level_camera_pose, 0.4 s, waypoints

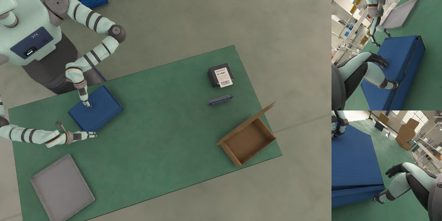R -431 1181 164, 7 98 20, 100 -7 -2, 65, tips 13 0 104, 18 79 105, 3 78 105. L -439 1148 356, -1 100 4, -27 -4 96, 54, tips 13 -9 105, 17 -75 105, 3 -75 105. Base. Camera 1259, 0 97 25, 100 0 0
R392795291507598520600493498065t500500500i500500500m500500500 L390787339499600504473496596054t500500500i500500500m500500500 B500500500

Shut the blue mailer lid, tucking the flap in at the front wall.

R387785288509598520600492497066 L389789340498600510474490596067t500509499i500495500m500497500
